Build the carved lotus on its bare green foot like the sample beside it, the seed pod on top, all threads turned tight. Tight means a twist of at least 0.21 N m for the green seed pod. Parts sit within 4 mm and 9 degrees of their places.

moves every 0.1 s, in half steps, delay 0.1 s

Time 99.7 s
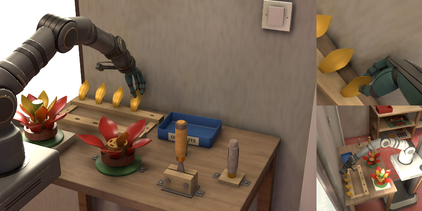C525 R478677646516598487542505590017t513524605i518554606m503555605e433596562

Ri501495499m500495498
Rt501509498i500495499m500495498
Rt501507498i499495498m500495497
Rt501506498i499495498m500495497
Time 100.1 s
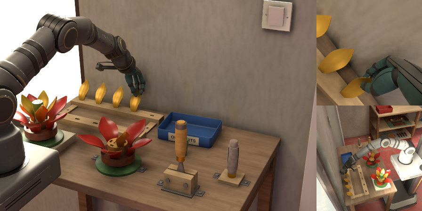C525 R478677646516598487542505590004t514533603i519549604m503549603e433596562

Rt501507498i500495498m501495497
Ri500495498m501495497
hold
hold
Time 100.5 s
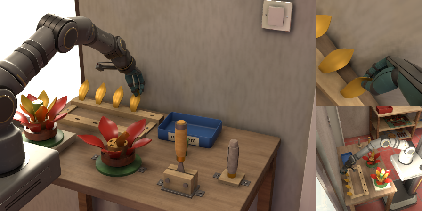C525 R478677646516598487542505590000t514535603i518547604m504546601e433596562

R499486499496500501500
R499474496493500504500t500507497
R497462494488500505500
R498462491487500507500
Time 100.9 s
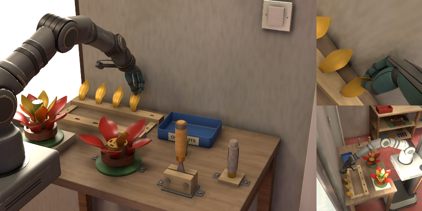C525 R477675646515598485542507590000t514535603i518547603m504546601e433596562

R497470494
hold
hold
R500496497499500501500
